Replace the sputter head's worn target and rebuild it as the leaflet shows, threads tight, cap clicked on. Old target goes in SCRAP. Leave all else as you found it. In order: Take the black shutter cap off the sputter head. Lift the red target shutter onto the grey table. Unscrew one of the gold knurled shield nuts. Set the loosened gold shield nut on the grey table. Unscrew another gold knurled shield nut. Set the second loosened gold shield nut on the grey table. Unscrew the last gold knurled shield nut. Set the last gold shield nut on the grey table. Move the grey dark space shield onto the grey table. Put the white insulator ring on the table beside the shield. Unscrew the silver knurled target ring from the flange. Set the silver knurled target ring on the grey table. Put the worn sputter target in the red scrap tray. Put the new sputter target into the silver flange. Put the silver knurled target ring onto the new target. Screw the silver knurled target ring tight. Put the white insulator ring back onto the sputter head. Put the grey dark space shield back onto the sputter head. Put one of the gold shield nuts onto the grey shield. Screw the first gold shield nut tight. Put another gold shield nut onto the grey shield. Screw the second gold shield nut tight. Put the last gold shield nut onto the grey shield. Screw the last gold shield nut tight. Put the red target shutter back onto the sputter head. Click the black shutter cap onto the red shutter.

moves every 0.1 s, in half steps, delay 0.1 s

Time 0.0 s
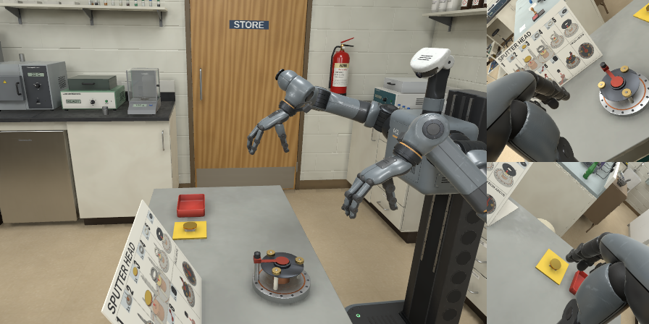C519 R524590545500600500401500486096t517487622i529606624m506607625r482607621e578560631 L579597452500600501599500514096t517513622i529394623m506393625r482393621e669609441

hold
B500500497
B500500488
B499500476
R499500504 L499500504 B499500463
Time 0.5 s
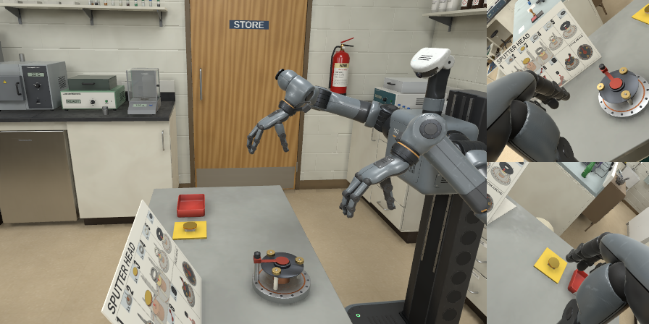C519 R524590547500600501401500487096t517487622i529606624m506607625r482607621e579560632 L577597453500600501599500512096t517513622i529394623m506393625r482393621e667609442

L498498506 B499500452
B499500443
R499500504 B498500436
L499500502 B498500430
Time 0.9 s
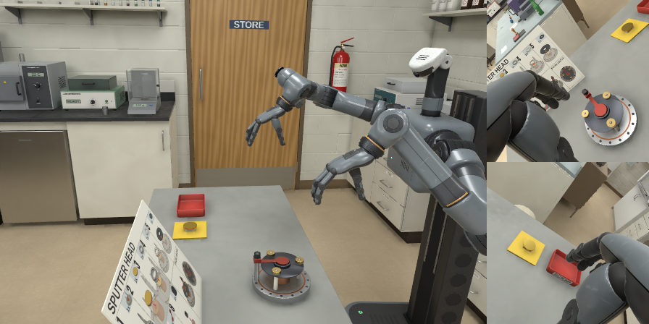C519 R523590571500600500400500502096t517487622i529606624m506607625r482607621e589560645 L561597470500600501600500497096t517513622i529394623m506393625r482393621e651609444

B498500425
B498500422
R501500502 B498500421
B498500422
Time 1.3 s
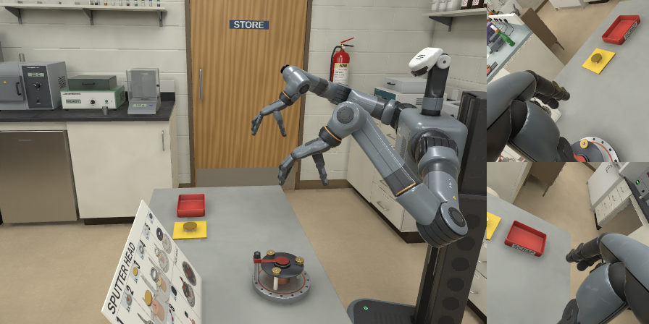C519 R529590606500600500403500525096t517487622i529606623m506607625r482607621e609560663 L543597499500600501597500475096t517513622i529394623m506393625r482393621e625609453

B498500425
B498500429
B499500436
R501500498 B499500444
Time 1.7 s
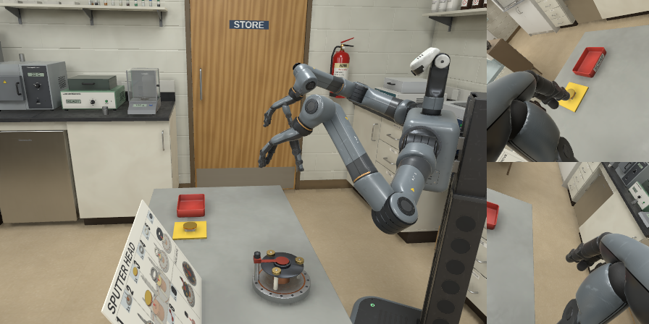C519 R542590638500600500411500545096t517487622i529606624m506607625r482607621e634560676 L533597530500600501589500454096t517513622i529394623m506393625r482393621e602609467

R499500498 B499500455
L499500496 B499500465
R499498496 B499500476
B499500488
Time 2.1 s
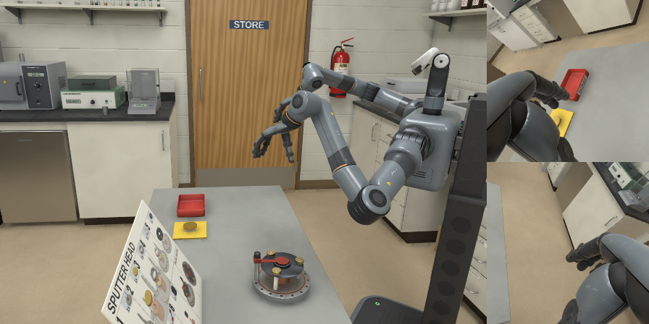C519 R553590655500600500418500557096t517487622i529606624m506607625r482607621e650560681 L529597549500600500582500443096t517513622i529394623m506393625r482393621e589609479

R499500496 L501500496 B504500496
R499500498 B516500497
B531500494
B543500490
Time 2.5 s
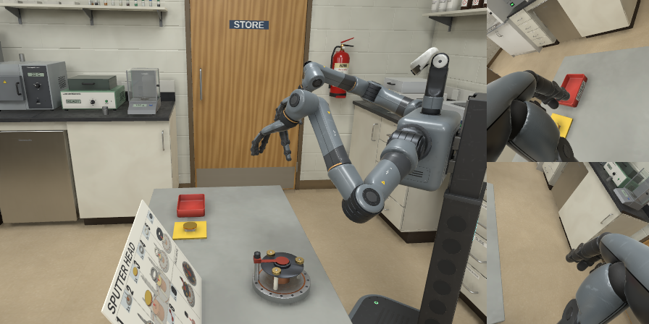C519 R552589658500600501419499558096t517487622i529606624m506607625r482607621e651560683 L527596553500600501581501441096t517513622i529394623m506393625r482393621e585609483

B552499487
B558499485
B558499486
B553500488
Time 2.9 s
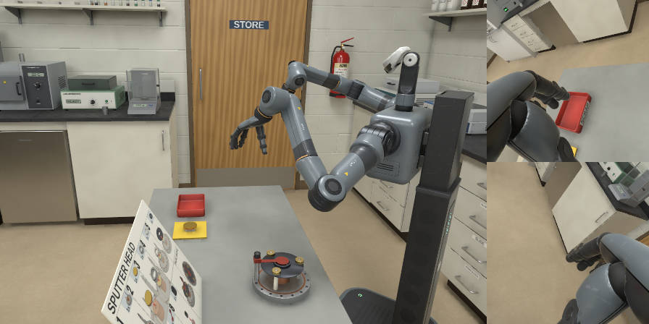C519 R536590678500600500421500561096t517487622i529606624m506607625r482607621e638560697 L507597574500600501578500438096t517513622i529394623m506393625r482393621e564609500

B544500490
B531500492
B516500495
hold
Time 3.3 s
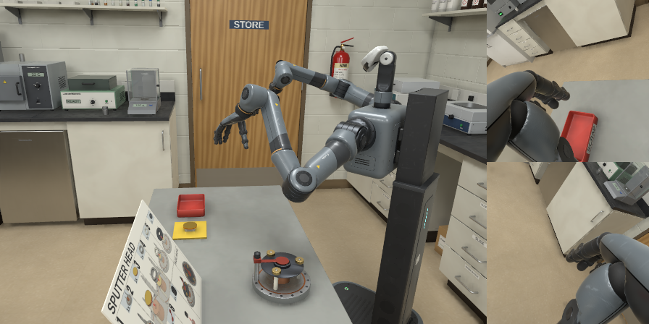C519 R525591693501600500423501564096t517487622i529606623m506607625r482607621e627560709 L493598590501600500577500436096t517513622i529394623m506393625r482393621e547609515

hold
hold
hold
hold
